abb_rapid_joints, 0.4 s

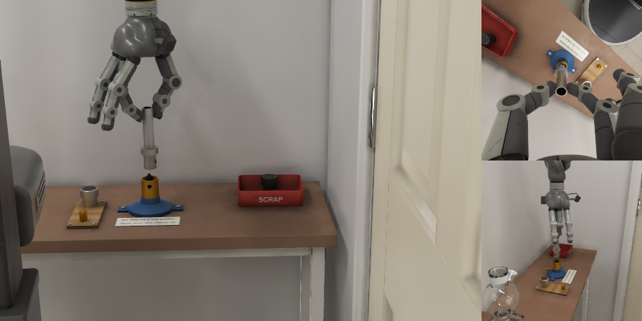R joints 25 22 -6 107 -13 60 -166, 501 -259 205, 0 0 -100, -45 89 0, 14, tips 0 -21 175, 30 95 176, 0 17 177, -30 95 177. Torso joints 747. Camera -972 -257 570, 95 -11 -31, -12 -99 -1
MoveAbsJ [25.4,21.8,-6.0,107.2,-13.1,59.6,-165.5], vmax, fine, tool0;
g_MoveTo 14.4;
Set_thumb [0.0,-20.6,174.9];
Set_index [30.3,94.6,175.9];
Set_middle [0.0,17.1,177.4];
Set_ring [-30.3,94.8,176.5];
Set_torso [746.9];

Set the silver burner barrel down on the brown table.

MoveAbsJ [25.3,22.4,-13.7,107.3,-9.3,59.5,-139.1], vmax, fine, tool0;
g_MoveTo 0.6;
Set_thumb [0.0,-1.7,167.0];
Set_middle [0.0,-13.0,162.2];
Set_ring [-30.3,94.5,176.7];
